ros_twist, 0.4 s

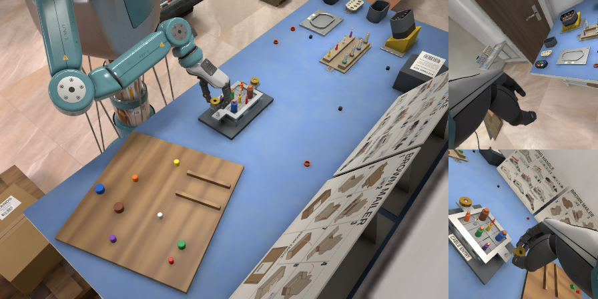R 407 -251 112, -1 0 -100, 97 -25 -1, 19, tips 15 28 124, 24 62 125, 6 62 125. L 379 499 247, 0 0 -100, -87 -50 0, 26, tips 15 -18 124, 15 -75 125, 7 -43 74. Base. Camera 592 -1006 858, -13 62 -78, 98 21 0

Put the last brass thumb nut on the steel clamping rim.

right_twist: {linear: {x: 0.010, y: 0.013, z: -0.017}, angular: {x: 0.00, y: -0.01, z: -0.01}}
right_gripper: {position: 0.004}
right_thumb: {thumb_x: 0.000, thumb_y: 0.000, thumb_z: 0.000}
right_index: {index_x: 0.000, index_y: 0.000, index_z: 0.000}
right_middle: {middle_x: 0.000, middle_y: 0.000, middle_z: 0.000}
left_twist: {linear: {x: 0.000, y: 0.000, z: 0.000}, angular: {x: 0.00, y: 0.00, z: 0.00}}
left_gripper: {position: 0.026}
left_thumb: {thumb_x: 0.000, thumb_y: 0.000, thumb_z: 0.000}
left_index: {index_x: 0.000, index_y: 0.000, index_z: 0.000}
left_middle: {middle_x: 0.000, middle_y: 0.000, middle_z: 0.000}
cmd_vel: {linear: {x: 0.000, y: 0.000}, angular: {z: 0.000}}
